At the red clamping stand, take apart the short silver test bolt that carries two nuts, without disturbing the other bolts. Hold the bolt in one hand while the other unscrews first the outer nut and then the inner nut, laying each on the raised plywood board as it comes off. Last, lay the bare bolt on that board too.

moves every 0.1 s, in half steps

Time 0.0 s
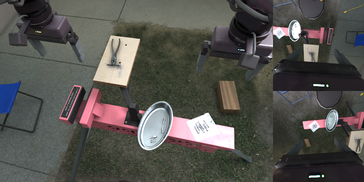C561 R550603320500600500403500523110e564531246 L441604340500600500403500523110e386526287

R498498496 L500498497
R498502496 L498504496
R499514499e496516507 L497514497e504516504
R499528499e495532509 L499528499e506532503
R499540499e496542507 L499540499e507542504
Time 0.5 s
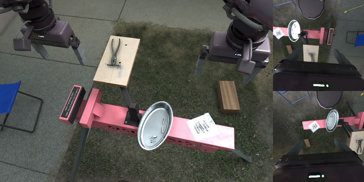C561 R550608320500600500403500523110e564535246 L441608340500600500403500523110e386530288

R499548499e499546507 L499548499e504546507
R498552496e502546507 L500550497e502548507
R498544496e500544506 L498544496e503544506
R498538496e497540506 L498538496e504542504
R499536499e496540507 L497536497e506540503
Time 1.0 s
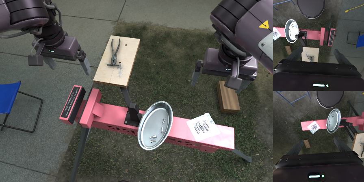C561 R550621320500600500403500523110e564547246 L441621340500600500403500523110e385542288

R499536499e496540507 L497538497e506540503
R499536499e496540507 L499538499e506540503
R498536496e494540506 L500538497e507540504
R498540496e497542506 L500540497e506542503
R500540497e497542506 L500538497e504542504
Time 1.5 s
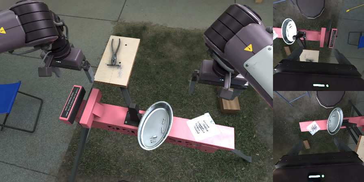C561 R550632320500600500403500523110e564558246 L441632340500600500403500523110e386553288

R499532499e494538506 L497532497e507538501
R499518499e492530506 L497520497e507530498
R497506497
hold
hold
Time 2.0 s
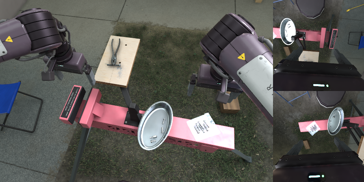C561 R550636320500600500403500523110e564564246 L441636340500600500403500523110e386559287

hold
hold
R501498499509490508460e512500478 L517508491500528500460
R503496497520478516460 L538514481500560500460
R506494494529468525460 L556518470500584500460
R507492496535462530500 L564520467500600500500
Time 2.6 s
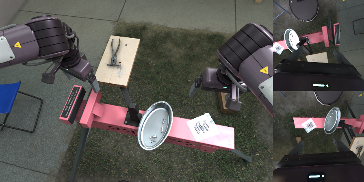C561 R551635320488599512401487507096e572567236 L448639337500600500419500559100e390558288

R507490498536458532460 L567524467500606500460
R504490498536458532460 L566526469501608499460
R501488499538460530460 L564526470501608499460
R501488496540462527465 L563526469500608500460
R503486494545466526500 L561530470500608500460
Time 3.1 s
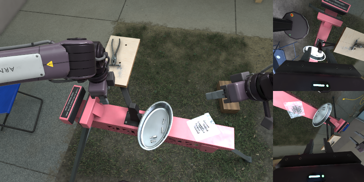C561 R553633320452581533415466461027e586585219 L467646328499600500510500600042e402556289

R504484496547468526500 L561536470499608499500e558498497
R506484494550470526500 L560542472500608497500e562500496
R506484494552472524500 L557544474501608499500e564504497
R506484494554476521500 L555550477501606499500e568510498
R506484494556480520500 L556558479500606500500e571514498
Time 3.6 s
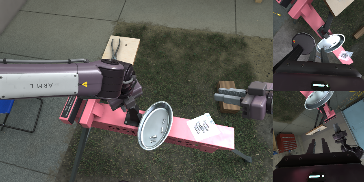C561 R555629319425546548438477425021e591606207 L485658321499600500591500542016e419556288

R505482491556480520500 L553564479499608499500e570526508
R508482491553482520500 L552570480500608497500e561540520
R507486493544486517500 L552576483500608497500e555558535
R503490491534488513500 L549580483501608499500e553572542
R498492493519492507500 L548582485501606499500e551580540
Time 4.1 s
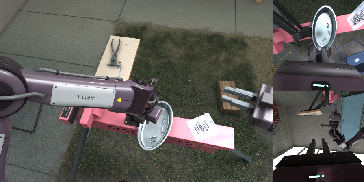C561 R557625317413511548453506412021e591615202 L500679317500600500582500443016e436569294

R497496494506498503500 L545578485501602499500e550582531
L538566486501588499500e542574523
L529548489501568499500e533560515
L514526494500538500500e519540509
Le506520506
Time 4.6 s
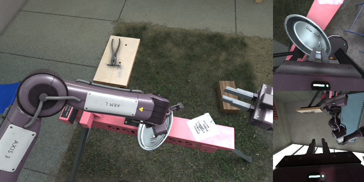C561 R557625317412509547453508412021e591616202 L510695314500600500525500403016e445586300

hold
L497498497
hold
hold
hold
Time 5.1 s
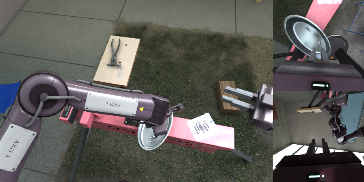C561 R557625317412509547453508412021e591616202 L510695314500600500525500403016e444586300

R497498497
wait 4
R497496494 L496498499
R494496492 L494498497
hold
hold
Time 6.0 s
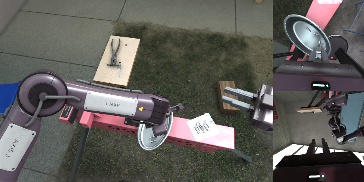C561 R557624317412509547453508412021e590616202 L509695314500600500525500403016e444586300

hold
L503518497e509526505
L510538495e514548511
L511548494e517558511
L508546497501500499500e517556508
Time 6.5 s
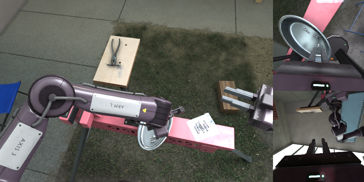C561 R557624317412509547453508412021e590616202 L511702313500600500525500403016e446594302

L506542497e509552508
L501538499e507548507
L499536499e506546506
L497532497e506542503
L496518499e506526500
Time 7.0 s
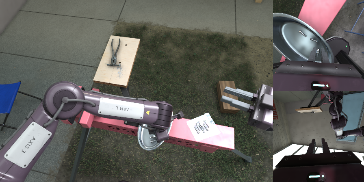C561 R557625317412509547453508412021e590616202 L512713313500600500525500403016e447606304

Le504512498
hold
hold
L499498499
hold
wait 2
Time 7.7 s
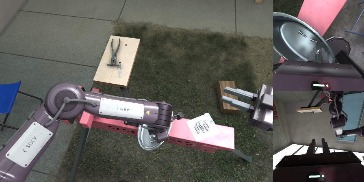C561 R557624317412509547453508412021e590616202 L513713313500600500525500403016e447607305

L497506497
L494512497e501518501
L494516497500502500500e500526503
L494516497e501524501
L496514499
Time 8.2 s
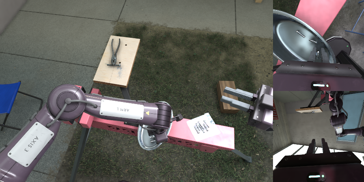C561 R557625317412509547453507412021e590616202 L512717313500600500524500403016e446611305

L497510500
L499510499
L497512497e506520500
L497514497
hold
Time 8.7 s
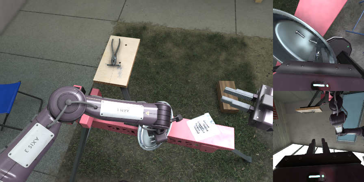C561 R557624316412509547453508412021e590616202 L512718313500600501524501403016e446613305

hold
R499498499
L497512497
L497506497
L499498499
L501498499
L503498500500500500484
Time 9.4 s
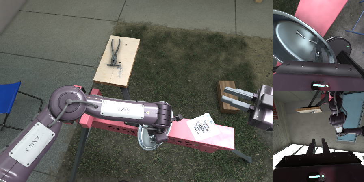C561 R557625317412509547453507412021e591616202 L512718313500600500524500403016e446613305

L501498499
hold
hold
hold
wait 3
L497496503
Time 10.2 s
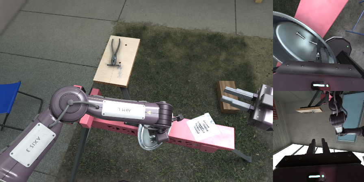C561 R557624317412509547453508412021e590616202 L513718313500600500524500403012e447613305

L496494507
L493494510
L493498510
L496500510
L496502507500500500510
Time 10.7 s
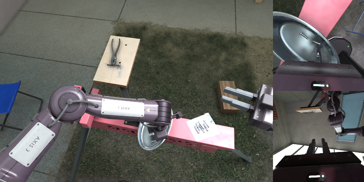C561 R557624317412509547453508412021e590616202 L512717316500600500524500403012e447613305

L496502502500500500508
hold
hold
L494498497
L486498495
